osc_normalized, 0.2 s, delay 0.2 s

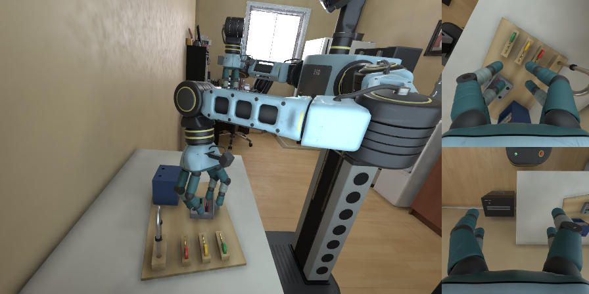R 390 -129 287, 0 0 -100, 0 100 0, 112, tips 19 -66 131, 19 66 131, -19 66 131, -19 -66 131. L 469 352 105, -13 17 -98, 79 61 1, 34, tips 19 23 131, 19 -27 131, -19 -26 131, -19 26 131. Base. Camera 478 715 394, -9 -92 -39, -99 5 9

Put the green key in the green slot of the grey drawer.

[0.000, 0.000, 0.000, 0.000, 0.000, 0.000, -1.00, 0.000, 0.000, 0.000, 0.000, 0.000, 0.000, 0.000, 0.000, 0.000, 0.000, 0.000, 0.000, -0.070, 0.098, -0.064, 0.031, 0.012, -0.191, 0.72, 0.000, -0.010, 0.000, 0.000, -0.001, 0.000, 0.000, -0.002, 0.000, 0.000, 0.002, 0.000, 0.000, 0.000, 0.000]
